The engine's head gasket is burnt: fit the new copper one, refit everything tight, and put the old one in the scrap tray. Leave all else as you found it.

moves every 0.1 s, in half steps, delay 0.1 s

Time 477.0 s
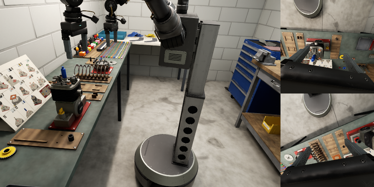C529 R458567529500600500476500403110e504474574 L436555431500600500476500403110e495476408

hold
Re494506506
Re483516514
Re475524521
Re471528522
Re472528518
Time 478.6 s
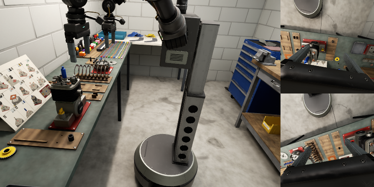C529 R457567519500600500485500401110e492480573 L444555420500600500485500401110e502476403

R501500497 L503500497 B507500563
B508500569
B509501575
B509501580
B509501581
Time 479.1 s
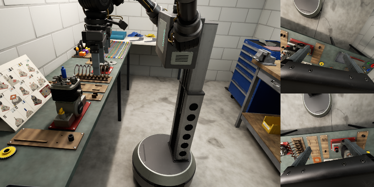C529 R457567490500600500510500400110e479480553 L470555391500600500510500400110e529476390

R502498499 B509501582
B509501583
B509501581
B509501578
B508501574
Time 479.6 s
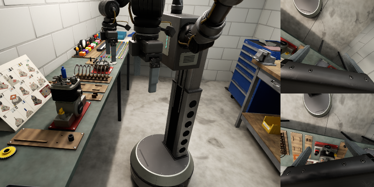C529 R468567458500600500539500408110e470480524 L509555367500600500539500408110e566476384

B508501569
B507500562
B506500555
R499500503 B505500546
L497498503 B504500538
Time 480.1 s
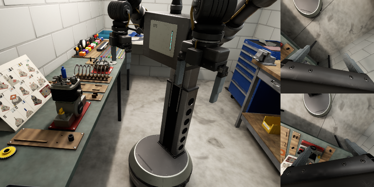C529 R482567436500600500559500419110e469480500 L543556357500600500559500419110e596476387

R497500503 B503500528
B502500518
L496498501
R497500503
L497500503
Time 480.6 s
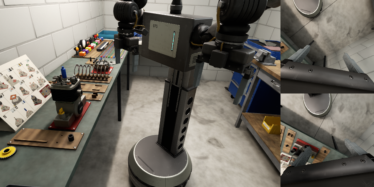C529 R487567430500600500565500424110e469480491 L554555355500600500565500424110e606476390

L499500503
hold
hold
hold
hold
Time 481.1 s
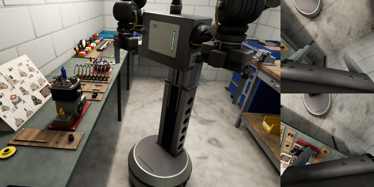C529 R487567430500600500565500424110e469480491 L553555356500600500565500424110e606476390

hold
R481500506500538500460
R463500510500578500460
R450500514500604500460
R446500516500608500460
R446500516500610500460
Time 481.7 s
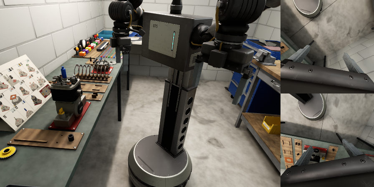C529 R481567432500600500528500404089e463482492 L553555356500600500565500424110e606476390

R446500516500612500460e461514517
R449500517500612500460e466508519
R448500515500612500460e473500519
R448500515500610500460e475500519
R446500516500612500460e479498519
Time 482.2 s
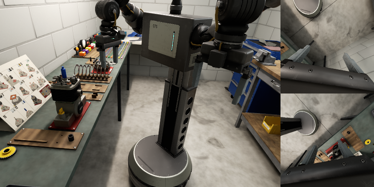C529 R468567435500600500438500422060e454485496 L553555356500600500565500424110e606476390

R446500516500612500500e476504518
R448500515500612500500e481498519
R448500515500612500500e478504516
R449500517501612502500e482500516
R448500515500610500500e480506515
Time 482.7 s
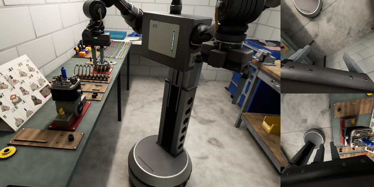C529 R455567439500600500400500506020e448485501 L553555356500600500565500424110e606476390

R448500515500610500500e484500516
R448500515500610500500e482506514
R446500516500612500500e485502513
R449502517500612500500e481508513
R446500516500612500500e487504511
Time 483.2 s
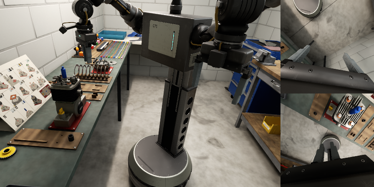C529 R442567442500600500446500584020e443487505 L553555356500600500565500424110e606476390

R450500514502610499500e486508509
R448498515500610500500e488504508
R448500515500610500500e485508507
R446500516501612502500e490508508
R448500515500612500500e489510504
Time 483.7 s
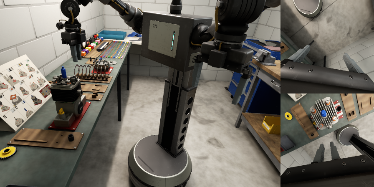C529 R429567446500600500539500592020e440488508 L553555356500600500565500424110e606476390

R448500515500612500500e491506505
R448502515500610500500e490510503
R448500515500610500500e492510501
R448500515500610500500e493510498
R448500515500610500500e494510494
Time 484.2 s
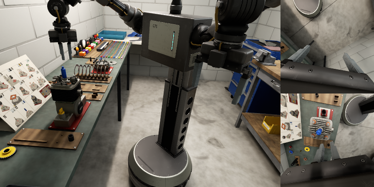C529 R416567449500600500597500522020e437491509 L553555356500600500565500424110e606476390

R452500514500604500500e496512493
R458500514500592500500e495512491
R473500509500558500500
R490500503500524500500
hold
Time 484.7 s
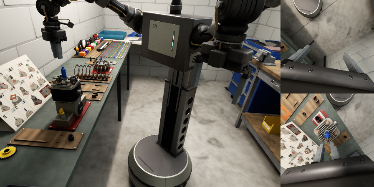C529 R405567452500600500584500446020e436493508 L553555356500600500565500424110e606476390

hold
hold
hold
R483506487
R467518475
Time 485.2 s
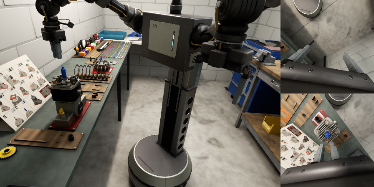C529 R405567452500600500583500444020e436493508 L553555356500600500565500424110e606476390

R462550468
R470580472
R480600485501498502500
R491598497
R497580503
